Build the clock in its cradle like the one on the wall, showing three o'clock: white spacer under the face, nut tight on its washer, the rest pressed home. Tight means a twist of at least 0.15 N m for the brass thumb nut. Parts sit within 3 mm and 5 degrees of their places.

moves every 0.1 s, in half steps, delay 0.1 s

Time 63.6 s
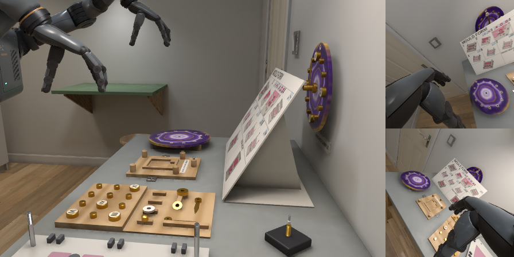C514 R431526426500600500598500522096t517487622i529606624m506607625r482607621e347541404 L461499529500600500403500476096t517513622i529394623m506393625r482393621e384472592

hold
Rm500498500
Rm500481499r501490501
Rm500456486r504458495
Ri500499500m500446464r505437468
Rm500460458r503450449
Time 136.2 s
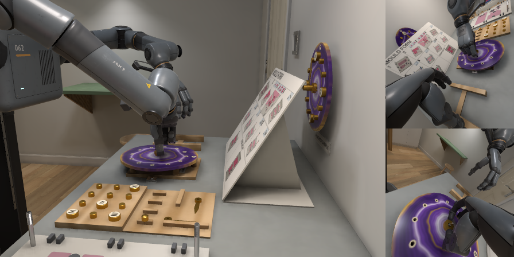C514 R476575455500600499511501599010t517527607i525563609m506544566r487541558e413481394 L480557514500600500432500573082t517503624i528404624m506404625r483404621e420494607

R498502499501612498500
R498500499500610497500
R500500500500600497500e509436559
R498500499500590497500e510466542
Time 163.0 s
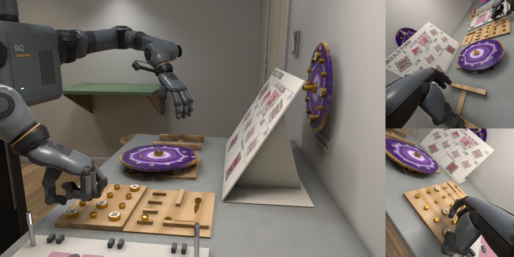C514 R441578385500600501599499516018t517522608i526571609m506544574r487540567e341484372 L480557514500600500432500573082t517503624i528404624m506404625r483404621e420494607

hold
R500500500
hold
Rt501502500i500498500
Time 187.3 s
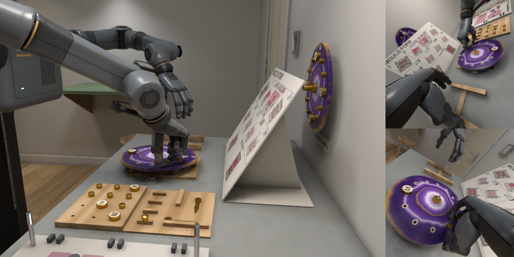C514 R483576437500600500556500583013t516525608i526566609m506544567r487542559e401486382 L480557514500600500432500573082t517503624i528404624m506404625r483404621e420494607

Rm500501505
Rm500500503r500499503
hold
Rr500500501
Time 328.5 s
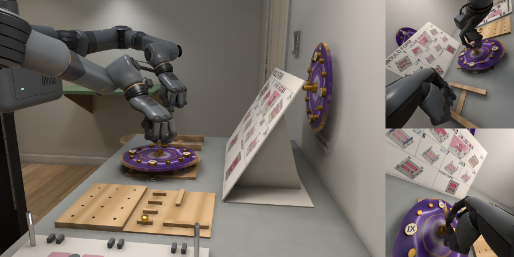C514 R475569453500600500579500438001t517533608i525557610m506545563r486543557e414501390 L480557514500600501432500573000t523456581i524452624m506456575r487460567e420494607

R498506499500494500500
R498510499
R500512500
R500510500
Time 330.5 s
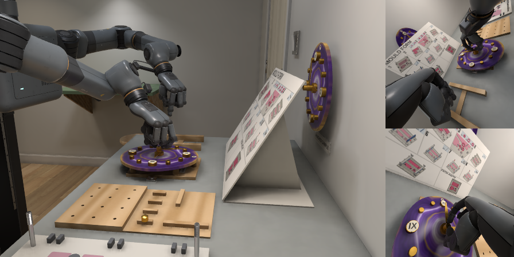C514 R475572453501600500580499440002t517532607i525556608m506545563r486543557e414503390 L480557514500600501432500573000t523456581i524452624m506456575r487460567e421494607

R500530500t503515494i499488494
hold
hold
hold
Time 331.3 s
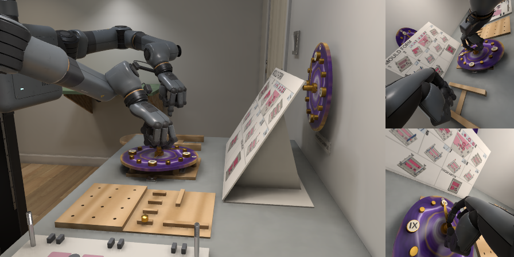C514 R475573453501600500580500441002t515532606i525556608m506545563r486543557e414503390 L480557514500600501432500573000t523456581i524452624m506456575r487460567e420494607

R498500499t500497500i500502500
R497494500t500497501i500503501e502490501
R497488500t500496501i500504501e500488500
R500482500t501499501i500506501m500499505r500498504e498490499
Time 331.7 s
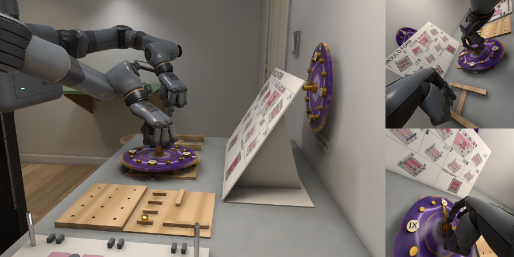C514 R475572453500600500580500441007t515528606i525559607m506545563r486543557e414502390 L480557514500600501432500573000t523456581i524452624m506456575r487460567e420493607

R500480500m500498507r500498506e498488499
R500478500t501501501i500503501m500499507r500498507
R500486500m500501506r500499505
Rt501500500m500501505r500500504
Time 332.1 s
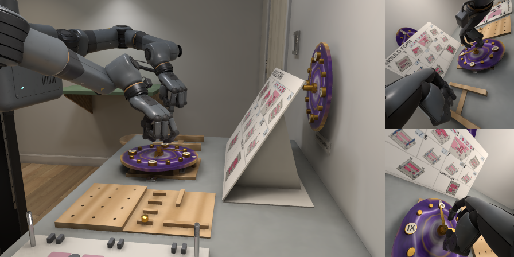C514 R475568453500600500580500441009t516528608i526564609m506543571r487540563e413500390 L480557514500600501432500573000t523456581i524452624m506456575r487460567e421493607

Ri500501500
R500500500
R500500500500498500500t500499500i500501500
R502500501500478500500i500501500
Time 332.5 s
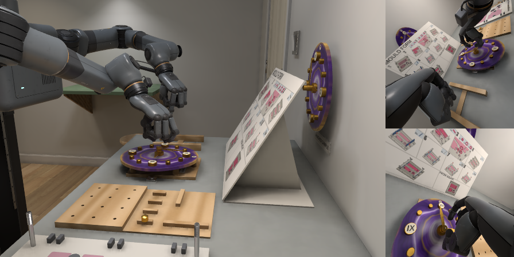C514 R475568453500600500580500441010t517528607i526565609m506544575r487541566e413500389 L480557514500600501432500573000t523456581i524452624m506456575r487460567e421493607

R502500501500456500500
R502500501500448500500
R502500501500446500500
R502500501500446500500e466484472
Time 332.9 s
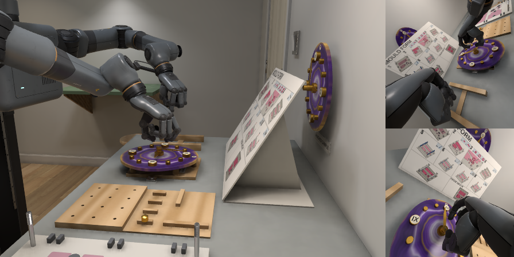C514 R476567454500600500595500469011t517527607i526566609m506544575r487541566e409499385 L480557514500600501432500573000t523456581i524452624m506456575r487460567e421493607

R502500501500446500500
R502500501502446501500
R502502501502446501500
R503502500500446500500
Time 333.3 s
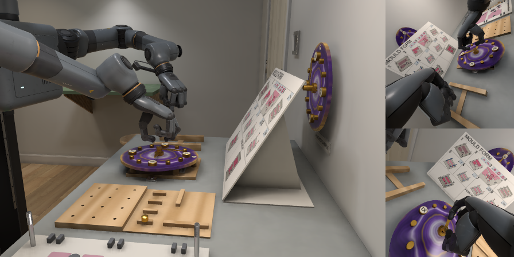C514 R476567454500600500599500510011t517527607i526566609m506544575r487541566e402496380 L480557514500600501432500573000t523456581i524452624m506456575r487460567e421493607

R502502501500446500500
R500502500502446501500
R500504500502448501500e496472502
R501506498500456500500
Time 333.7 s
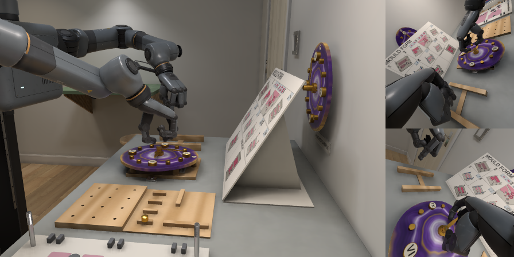C514 R476568454500600500587500549011t517527607i526566609m506544575r487541566e398493378 L480557514500600501432500573000t523456581i524452624m506456575r487460567e421493607

R500510500500464500500
R500508500500480500500
hold
hold
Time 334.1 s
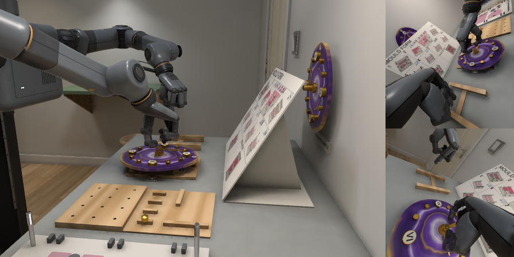C514 R477569454500600500575500566011t517527607i526566609m506544575r487541566e399489379 L480557514500600501432500573000t523456581i524452624m506456575r487460567e421493607

R498506499t501503500i500497500
R498512499t501505500i500495500
R498512499t500504500
R500508500i500495500
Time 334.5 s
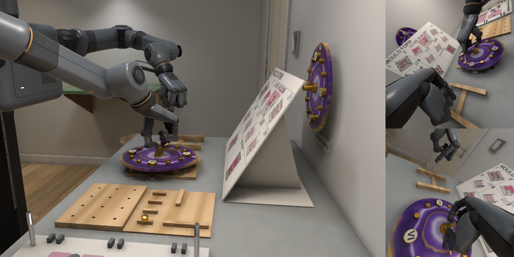C514 R476571454500600500575500566006t518530607i525562609m506544575r487541566e399490379 L480557514500600501432500573000t523456581i524452624m506456575r487460567e421493607

Rt500501500i500495500
Rt500502500i499495500
Rt500497500i499495500
Rt500501499i500498499
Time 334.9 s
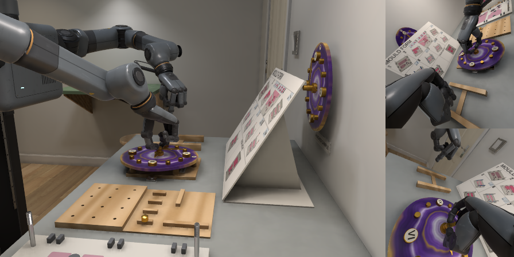C514 R476572454500600500575500566002t517532608i525557609m506544575r487541566e399491379 L480557514500600501432500573000t523456581i524452624m506456575r487460567e421493607

R498500499t501504498i500497497m500500498r500500499
Rt501506498i500496497m500500497r500500497
Rm500500497
Ri500494497m500500497r500500497
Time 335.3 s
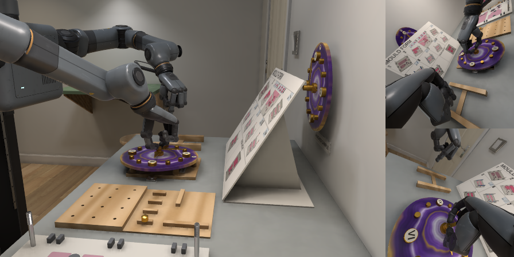C514 R476572454500600500575500566002t517532607i525557609m506544572r487541564e399491379 L480557514500600501432500573000t523456581i524452624m506456575r487460567e421493607

Rt501506499i500493497m500500497r500500498
Rt501506498r500501498
Rt501507498i499492496m500500498r500501498
Rt501508497i499491495
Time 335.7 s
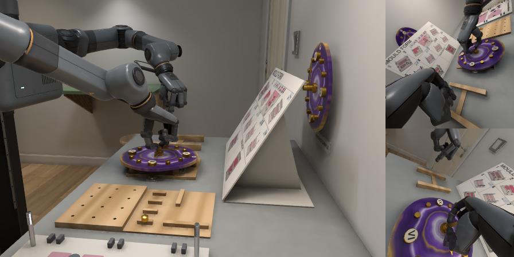C514 R476572454500600500575500566002t517532608i525557610m506544569r487541562e399491379 L480557514500600501432500573000t523456581i524452624m506456575r487460567e421493607

R500500500500502500500t501509497r500500499
R500500500500512500500t501510496i499490494m500500499r500500499
R501500498500522500500
R501500498500516500500t502511495i499489493m500500498r500500499
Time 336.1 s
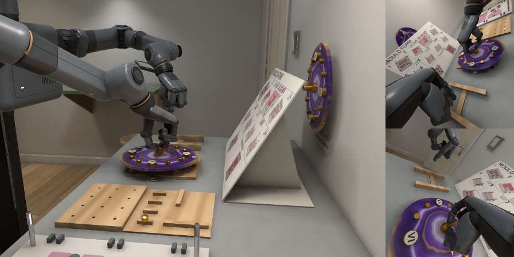C514 R476572454500600500579500561002t516532608i525556610m506544568r487542560e399491379 L480557514500600501432500573000t523456581i524452624m506456575r487460567e421493607

R501500498501506498500
Rt503512495i499488493r500500499
R500500500500500500500t503513494i499487492m500501499r500501498
hold
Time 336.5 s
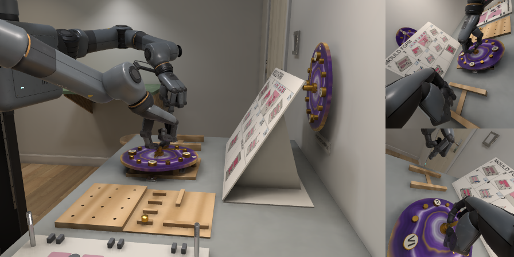C514 R476572454500600500582500557002t517532608i525556610m506544566r487542559e398493378 L480557514500600501432500573000t523456581i524452624m506456575r487460567e421493607

hold
R500498500500504500500t503515493i499486490m500500499r500500499
R500498500500508500500
R500504500
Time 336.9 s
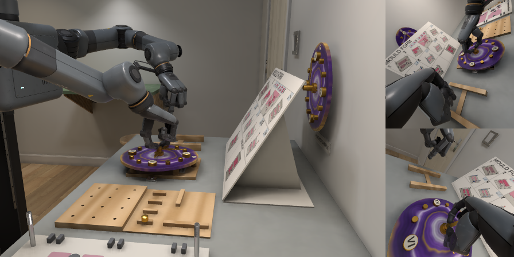C514 R476571454500600500583500555002t517532608i525556610m506545565r486543557e398493378 L480557514500600501432500573000t523456581i524452624m506456575r487460567e421493607

R500508500
R500508500
hold
hold
R500512500
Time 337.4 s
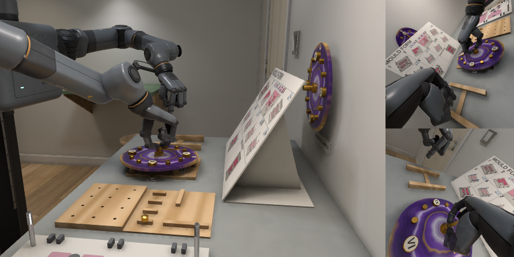C514 R476572454500600500584500554002t516532608i525556610m506545565r486542557e399494378 L480557514500600501432500573000t523456581i524452624m506456575r487460567e421493607

R500518500
R500524500
R500528500
R500530497
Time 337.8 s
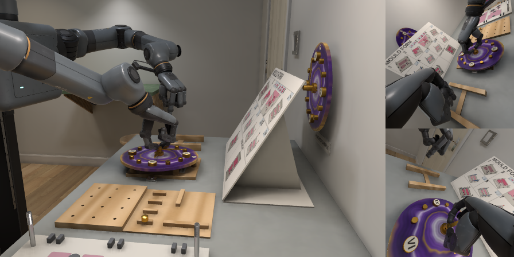C514 R477572454501600500584499554003t516531607i525556608m506545565r486542557e399494378 L480557514500600501432500573000t523456581i524452624m506456575r487460567e421493607

R500530497i499487493m500500499
R500530497
hold
hold
R500522497
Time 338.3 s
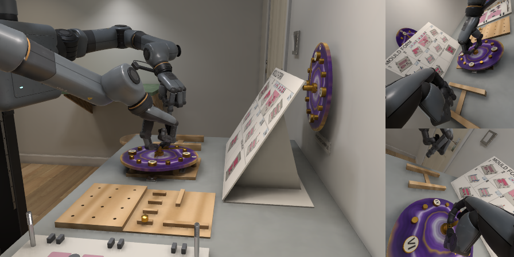C514 R477572454501600500584499554003t516530607i525556607m506545564r486542557e399495378 L480557514500600501432500573000t523456581i524452624m506456575r487460567e421493607

R500514497
R500508497
R500502497
hold
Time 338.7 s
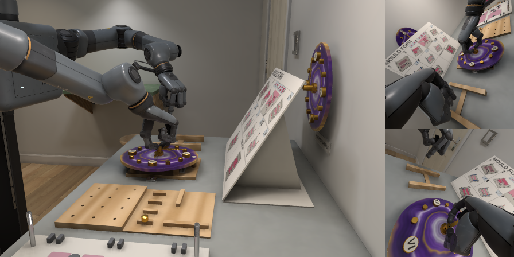C514 R477572454500600500584500554003t516531607i525556609m506545564r486542557e399494378 L480557514500600501432500573000t523456581i524452624m506456575r487460567e421493607

hold
R500504500
hold
Rt504517492i499484489
R500502500500506500500t504521489i498481486e500496500
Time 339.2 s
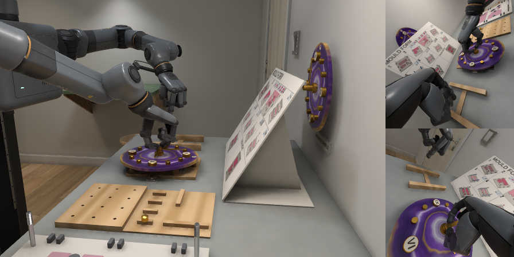C514 R476572454500600500584500554002t516532608i525556609m506545564r486542557e399494378 L480557514500600501432500573000t523456581i524452624m506456575r487460567e421493607

R501502498500512500500t504522488i498480485
hold
R501504498499504502500
R501508498497502503500
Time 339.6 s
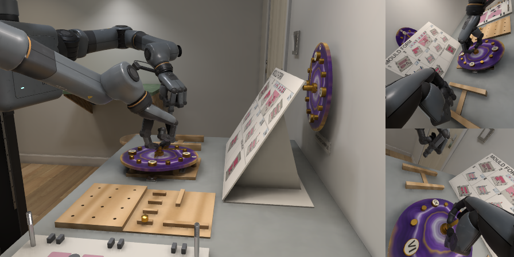C514 R476572454500600500587500550002t515532608i525556609m506545564r486542557e399494378 L480557514500600500432500573000t523456581i524452624m506456575r487460567e421493607

R501512498495500503500
R501514498495500503500
R501516498495500506500
R501516498496500505500
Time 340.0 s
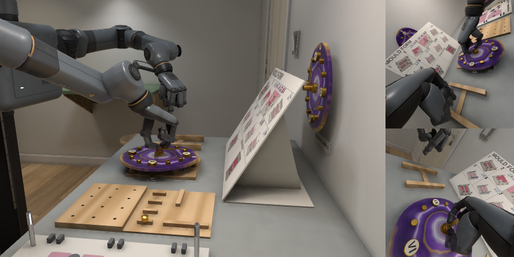C514 R476572454498600497587503549002t514532608i525556609m506545564r486542557e400493379 L480557514500600501432500573000t523456581i524452624m506456575r487460567e421493607

hold
R501516496
hold
R501514496
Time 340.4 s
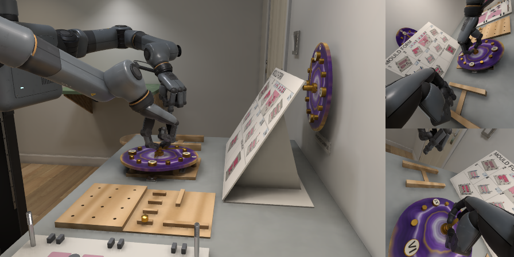C514 R476572454497600496587504549002t513532607i525556609m506545564r486542557e401493380 L480557514500600500432500573000t523456581i524452624m506456575r487460567e421493607

R500508497503500500500
R501502498507502498500t508522488
R501500498504512498500
R501500498501522498500
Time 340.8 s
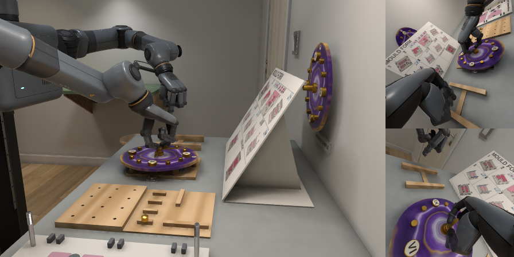C514 R476572454498600499588502547002t513532608i525555609m506545564r486542557e400493379 L480557514500600501432500573000t523456581i524452624m506456575r487460567e421493607

R503500500501522498500
R503502500500518500500
R500504500499512502500
R500508500497504503500
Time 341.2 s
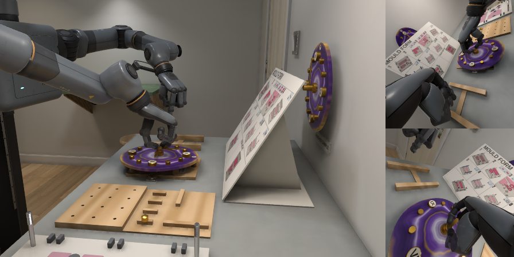C514 R476572454498600499594502534002t513532608i525555609m506545564r486542557e400496379 L480557514500600501432500573000t523456581i524452624m506456575r487460567e421493607

R502512501497500503500
R502514501496500502500
R500516500
hold
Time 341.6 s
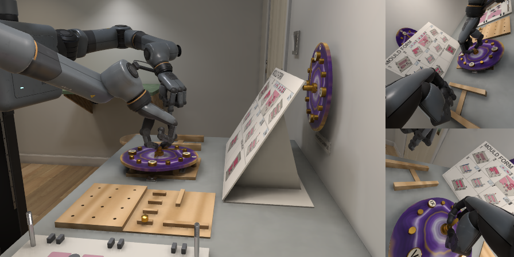C514 R476572454497600497594504533002t513532608i525555609m506545564r486542557e401496380 L480557514500600501432500573000t523456581i524452624m506456575r487460567e421493607

R501516498500498503500t509523488
hold
hold
R501520498496502505500
